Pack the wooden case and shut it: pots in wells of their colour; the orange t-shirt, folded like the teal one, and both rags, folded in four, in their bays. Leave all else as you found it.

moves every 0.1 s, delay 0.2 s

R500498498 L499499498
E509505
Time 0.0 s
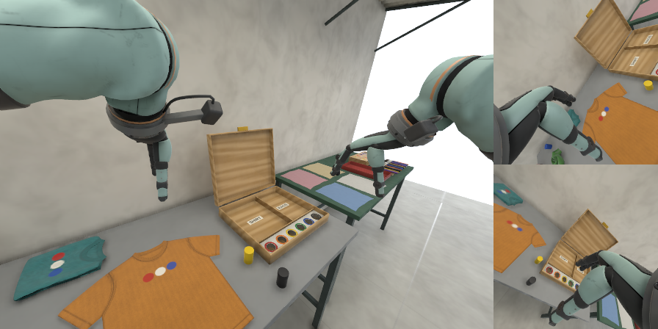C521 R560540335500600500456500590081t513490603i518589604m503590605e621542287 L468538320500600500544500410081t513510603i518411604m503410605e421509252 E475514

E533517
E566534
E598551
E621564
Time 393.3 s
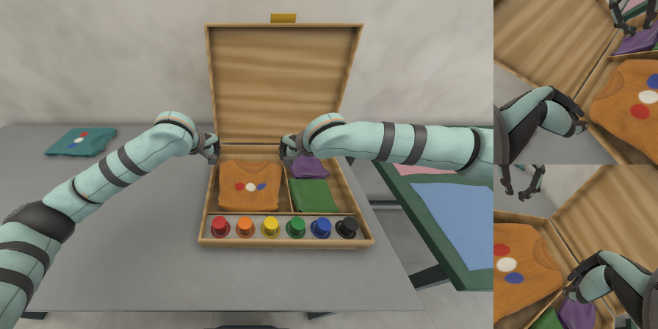C546 R531599348497600509471491595010t513526604i518548606m503548606e605545289 L478598349503600509471510405007t513471604i518453606m503451605e410581285 E500535

R499510515499505499500t499504500i500497499 L502510516500494500500t500495500m500504500
R499510515499505500500t499504500 L502510515500495501500t500495500
R499511514500505500500t500504500 L502510514500495501500t500495498i500503499m500502499
R499511510500504500500t500505500 L501511511500496500500t501496498i500502499
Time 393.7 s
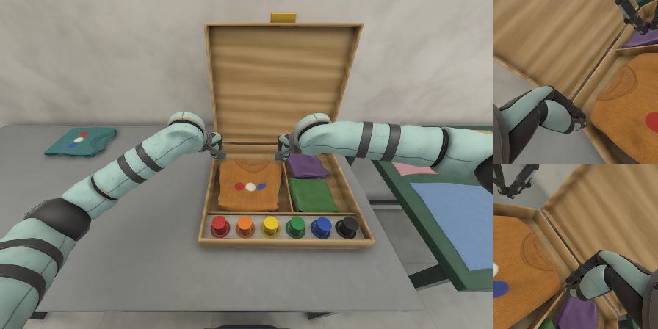C546 R530604356499600507480493598000t513530604i518542606m503542606e600548292 L478604357502600508480508402000t513467605i518458605m503457605e415582287 E500535

R499511506500503500500t500502500 L501512507500498500500t501497499
R500512503t501505498i499496499m500498499 L500512502500499500500t501495499i499503499m500501500
R500512500t501509497i499493498m500497498 L500512500m500501500
R500512499t501511496i499491497m500496498 L500512499
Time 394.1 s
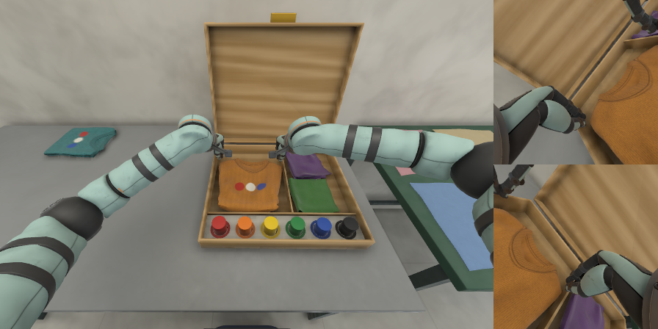C546 R530609361499600506486494599000t513534605i518543605m503542606e595552295 L479609362501600507486507401000t512466604i518459605m503459605e420583288 E500535

R500512499t500503499i500496499m500499500 L500511499t501496499i500501500
R500510499 L500510499
R500509499 L500509499
R500508498i499498499 L500508498t501495498i500506497
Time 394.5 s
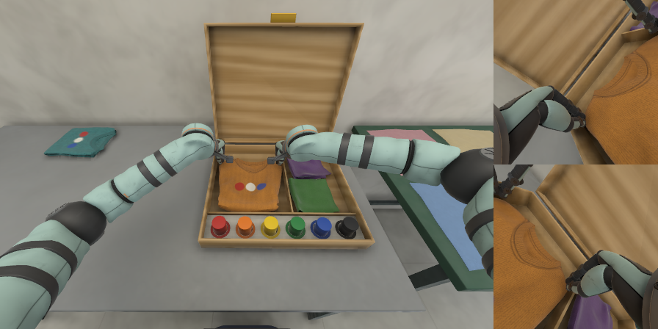C546 R530616362499600506486494599000t512535604i518541605m503541605e595556295 L479616363501600507486507401000t512466605i518458605m503459605e420586287 E500535

R500507498 L500507498t501491497i499509497m500503499
R500506499t501506499i499496499m500497499 L500506499t502488495i499511495m500504498
R500505499t502510497i499494498m500495498 L500505499i498509496
R500504499t502512496i499493497 L500504499t502489496
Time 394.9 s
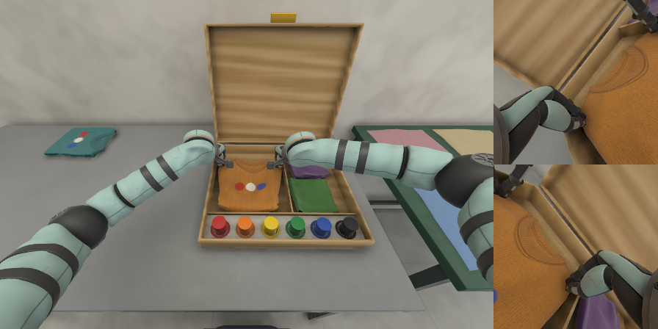C546 R530620362499600506486493599000t512534604i518540605m503541605e594559295 L479620362501600507486507401000t512465605i518460605m503459605e421588286 E500535

R500503499t502512496m501496498 L500502499
L499501499
hold
hold
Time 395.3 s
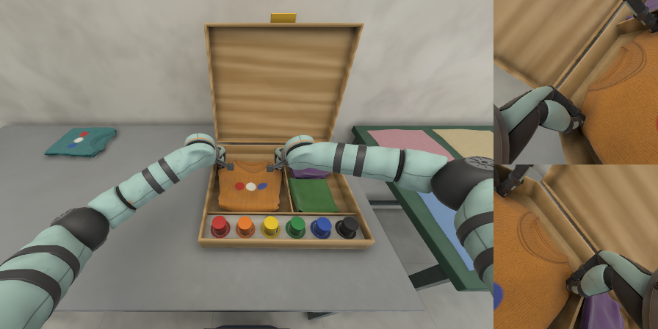C546 R530623362499600507486493599000t512535604i517540605m503539605e594560295 L479622363501600507486507401000t510463603i517461604m503459605e421589286 E500535

hold
L501499499
R499500499
R498500499 L502499499
R497500500 L503498499
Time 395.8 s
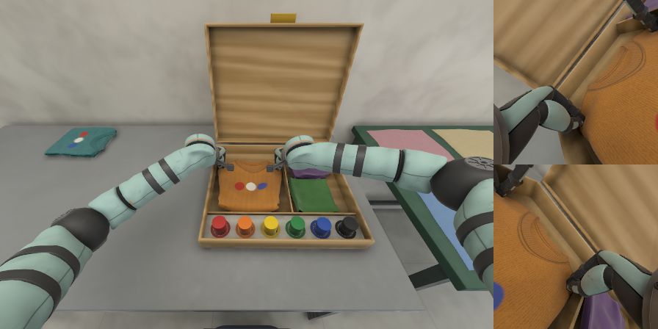C546 R530623362499600507486493599000t512536604i517541605m504538605e594560295 L479623363501600507486507401000t509463604i516461604m503459605e421589286 E500535

R496500500 L503498500
R495499499 L503499500
R495499499 L504499499
R495500499 L504498499
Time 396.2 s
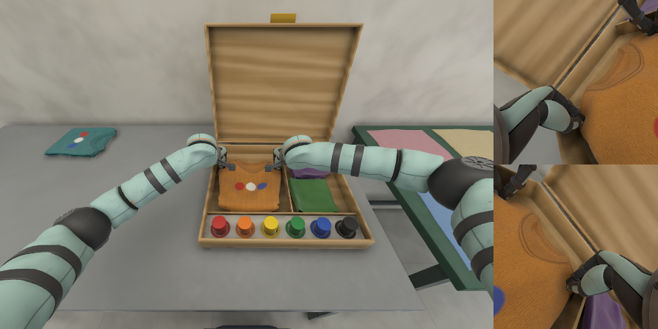C546 R529623362499600507486493599000t512535604i517541605m504539605e593561295 L480622363501600507486507401000t509463604i516462604m503459605e422589286 E500535

R496500499 L503498499
R496499499 L503499499
R495499499e494498503 L503499499
R495500499 L503498499
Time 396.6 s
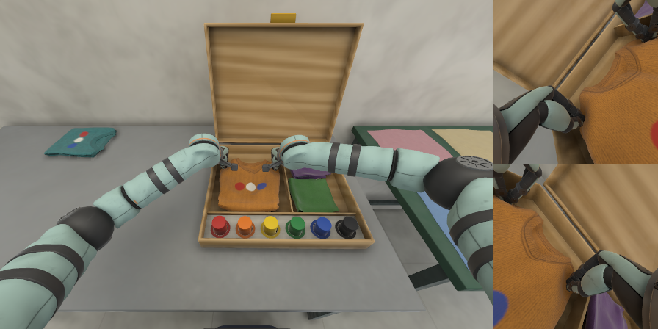C546 R527623362499600507486493599000t512535604i517541605m504539605e591561296 L482622363501600507486507401000t509463604i516462604m503459605e423589287 E500535

L502498499
R498499499 L501499499
R499499499500499500500
R499500499
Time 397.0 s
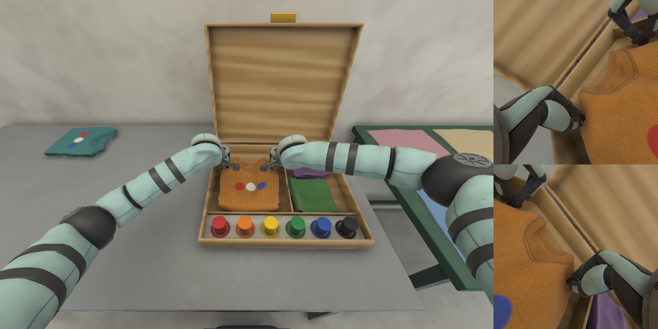C546 R526622362499600507486493599000t512535604i517541605m504539605e590560296 L483622363501600507486507401000t509463604i516462604m503459605e424589287 E500535

hold
hold
R499497499 L500496499
R499494499 L500493499
R500491499 L500491499
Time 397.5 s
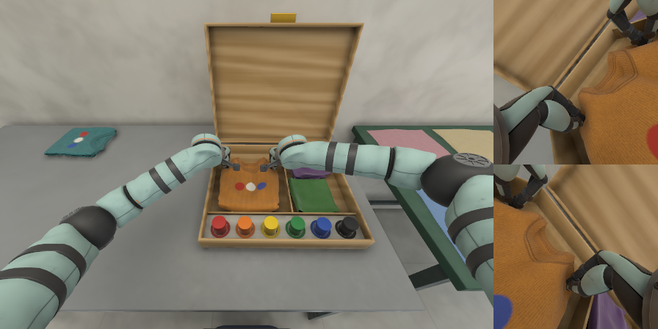C546 R526622362499600507485493599000t512535604i517541605m504539605e590560297 L483622363501600507486507401000t509463604i516462604m503459605e424589287 E500535

R500488498 L500489499
R500486498 L499487498
R501485497 L499485497
R503484496501499500500t502511496 L497484495500501500500
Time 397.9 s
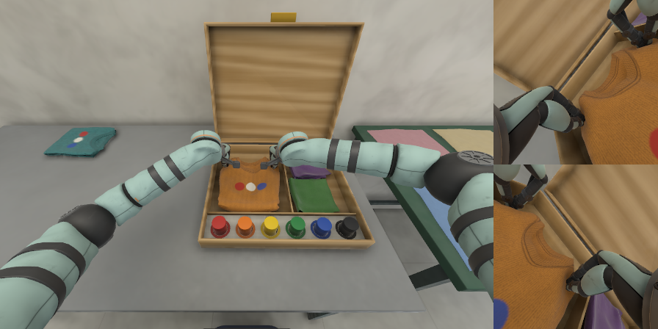C546 R526619362499600507485493599000t512535604i517541605m504539605e591558296 L483619363501600507486507401000t509463604i516462604m503459605e424588287 E500535

R505482494501497500500 L495483494500503500500
R508479491502495500500 L493482491500504499500
R510477489502494501500t502507497i501495498m500501499 L491481489501505499500i500504498m501503498
R510477488502494501500 L490481488501506500500t504494498i501502499m501502499
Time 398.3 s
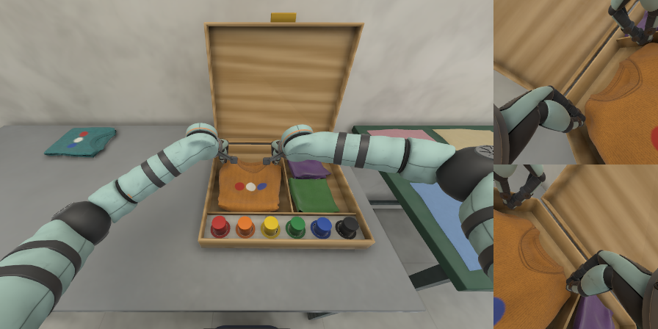C546 R526614361499600507484493598000t512535604i517541605m504539605e594554295 L482614361501600507485507401000t509463604i516462604m503459605e422586287 E500535

R511477488502494501500t501505498i500496498 L490480488500506500500t503498499i502499500m501500499
R511477488502494501500t501503499i500498499m499500500 L489480488500506500500i501500500
R511477488502494501500 L489481488501506500500t502499499m500501500
R511477489502494500500 L489481488501506500500i500501500
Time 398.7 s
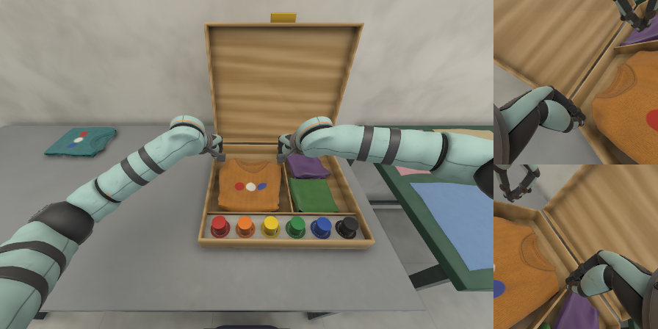C546 R532603356497599511475488596000t512536604i518542605m504540604e603549291 L478605356502600508476508403000t510463604i518460605m503458605e415583286 E500535

R511477489502494500500t500502499e515486487 L490481488500506499500i500501500
R510479489502494501500m501500500e512485488 L490482489500506499500
R508481490502494501500e512490488 L491484490500505500500
R507484492501496500500 L493487492500504500500
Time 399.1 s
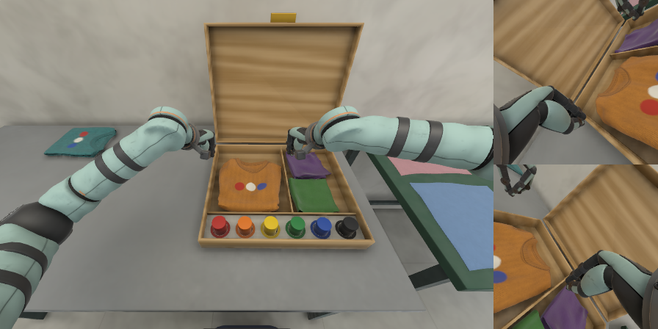C546 R537593352495599514466485593000t512536604i519542605m503541605e610543285 L473597351504600509467510406000t511464603i519459605m503458606e407580284 E500535

R506488494500498500500 L495490494500503500500
R502493496 L498494496
R500497498500499500500 L499497498t501499499m500501499
hold
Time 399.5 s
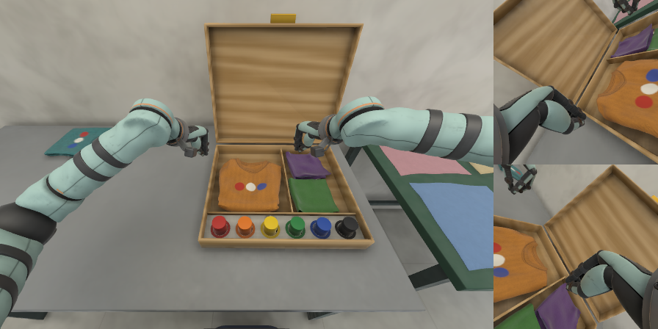C546 R540588349493598516460483590000t512535604i519542605m504541605e615540281 L470592349504599509461510408000t511464603i519459605m503458606e403577282 E500535

hold
R500500501501501500500 L497497497t501499500i501500500
R498502503502502501500t500495500i500505501m499507501 L494496494501501500500t501506501i502492502m500493501
R497504505503504501500t500482501i501518502m499522502 L491496492501502500500t500520502i502479503m499480502
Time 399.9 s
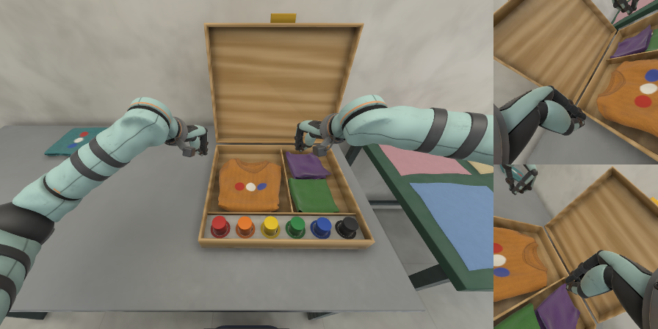C546 R540587348493598516459483590000t512535604i519542605m504541605e615539280 L470592348504599509461510409000t511464603i518459605m503459605e403577282 E500535

R496505507505506501500t500475501i500525501m500528501 L489495491501503499500t500528501i500469501m499470502
R495506508506506501500t500477500i500523499m500521499 L488495490501503499500t500525500i500475500m501479500
R495506508506506501500i499515498m500513498 L487494489501503499500i499483498m501487498
R495506509506506502500i499507499m500505499 L486494489501503500500t501507500i499492498m501495499
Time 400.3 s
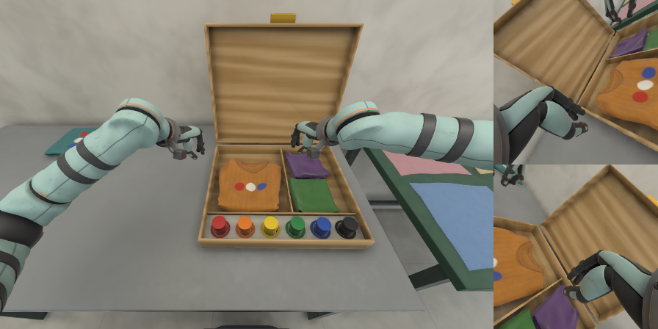C546 R539589351492598521465478591023t512522605i519556607m503558607e614542282 L466590345505599510458512410024t511479605i520444608m502442607e399577279 E500535

R495507509506506502500 L486494489501503500500t501502500m500497499
R495507509506506501500t501499500 L487494489501503500500i499499499
R495507509505506501500 L487494489501503499500t501499500i499501499
R495507509505506501500 L487493488501503499500
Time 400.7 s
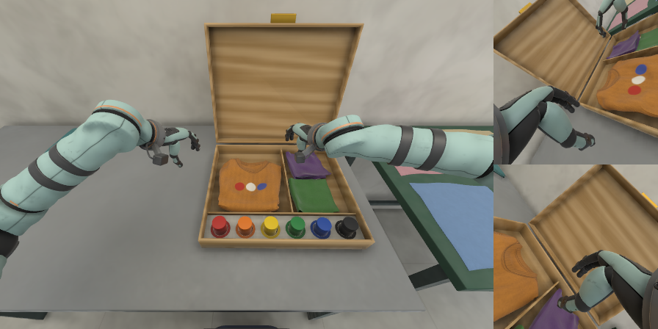C546 R537592356492595530474469592050t512508604i518571605m503570605e611548285 L461588341506599512454514412054t512494604i519427606m503429606e392576273 E500535

R495507508506506501500 L486494488501503500500
R496507509506506501500 L486494489501504500500
R496507509506506501500 L487494489501504499500
R496506508506507501500 L488494489501503499500
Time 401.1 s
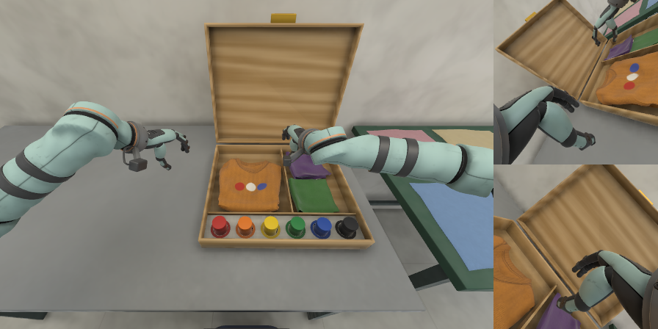C546 R535595360494593537482463591050t513508604i518571606m503570605e607554288 L456586337508599513451516414053t513494604i518428605m503428605e387574267 E500535

R496506506506506502500 L487495489501503500500
R497506504504504501500e492508504 L488495489
R499506502502502500500 L490495490501502499500
R500504501 L490495491501502499500
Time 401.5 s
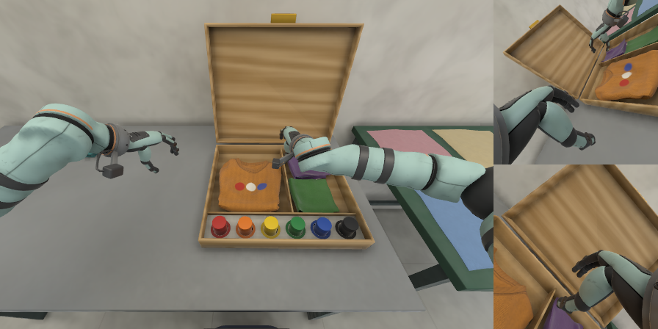C546 R533599365496589546493454588050t513508604i518571606m503570605e603561290 L449584331509598515446518418053t513494604i518428605m503428605e381572260 E500535

R500505500501501500500 L490496491501502499500
R500504500 L490496491501502499500
R500504499501501500500 L490496491500502500500
R501504499501501500500 L491495491501502500500
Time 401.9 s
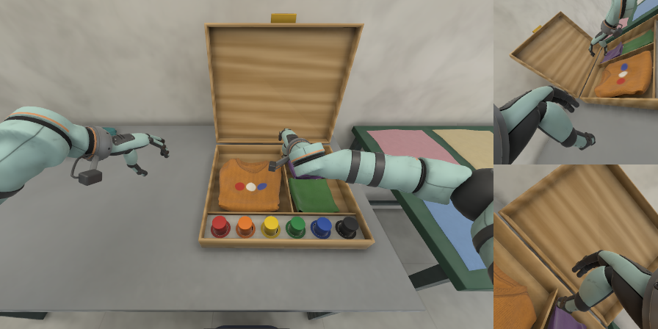C546 R532602366497588548495452588050t513508604i518571606m503570605e601563291 L445583328511598516444519419053t513494604i518428605m503428605e378571254 E500535

R501504499501501500500 L491495491501502499500
R500505499501501500500 L491496491501502499500
R500505500501501500500 L490496491501502500500
R500504500501501500500 L490496490501502500500
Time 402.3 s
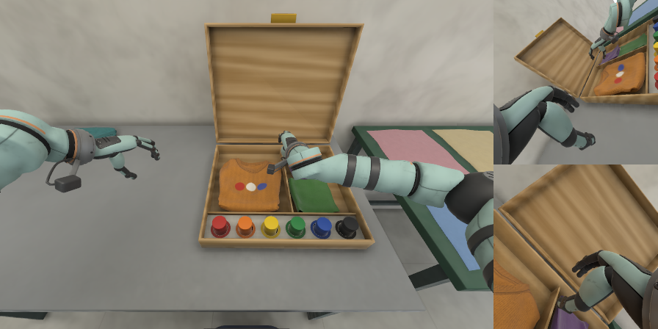C546 R532605366498587549496451587050t513508604i518571606m503570605e600565291 L440581324513598517441522422053t513494604i518428605m503428605e375570247 E500535

R501504499501501500500 L491495490501502499500
R501504499501501500500 L491495491
R501504499502501500500 L490496491500502500500
R500505500 L490496491501502500500
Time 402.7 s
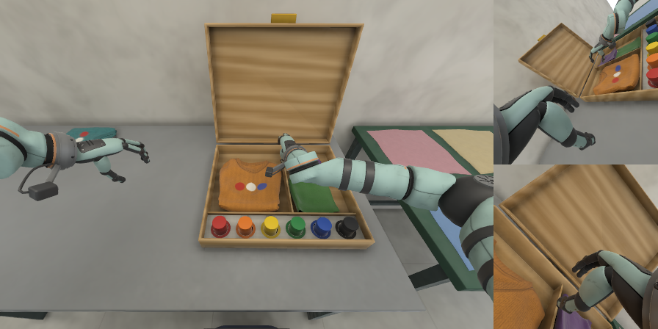C546 R532607367499586551497449586050t513508604i518571606m503570605e599567291 L436580320515597519439524424053t513494604i518428605m503428605e373570241 E500535

R500505500501501501500 L491496491501502499500
R500504499501502500500 L492496491501502499500
R501503499 L492496492
R501502499 L494497494500501500500
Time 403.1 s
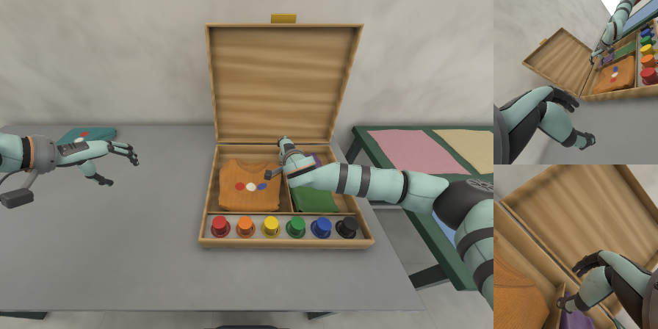C546 R532610367499585552499448585050t513508604i518571606m503570605e598570291 L431579317516597519437525426053t513494604i518428605m503428605e372570236 E500535

R501501499501500501500 L496497495500501500500
hold
hold
hold
